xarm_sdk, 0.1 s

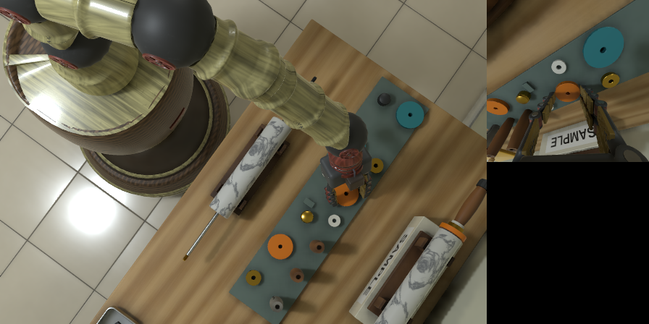R 621 70 35, 33 -18 -93, 50 87 0, 55. Base. Camera 467 -99 1352, -6 7 -100, 83 56 -1
arm.set_servo_cartesian([620.6, 69.9, 35.1, 179.7, 22.1, 150.0])
arm.set_gripper_position(352)
base.move(0.0, 0.0, 0.0)

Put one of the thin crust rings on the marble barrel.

arm.set_servo_cartesian([620.2, 68.3, 57.1, 179.6, 21.6, 149.9])
arm.set_gripper_position(302)
